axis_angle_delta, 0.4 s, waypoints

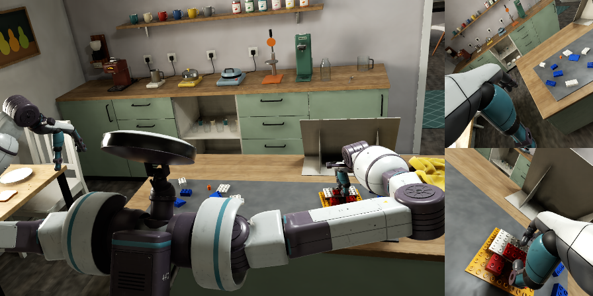R 747 -468 53, -1 2 -100, 97 24 0, 21, tips 24 29 134, 25 87 135, 9 54 92. L 361 459 395, 0 0 -100, -100 1 0, 119, tips 21 14 152, 30 -130 154, 6 -130 154. Base. Camera -707 -503 962, 85 31 -42, 28 -95 -13

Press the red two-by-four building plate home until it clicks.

right position: 1.0 0.3 1.3; rotation: -0.77 -0.63 -0.03 0.7; gripper: 2.1; thumb: 0.0 0.0 0.0; index: 0.0 0.0 0.0; middle: 0.0 0.0 0.0
left position: 0.0 0.0 0.0; rotation: -0.59 -0.02 -0.80 0.1; index: 0.0 0.0 0.0; middle: 0.0 0.0 0.0
base: 0.0 0.0 0.0
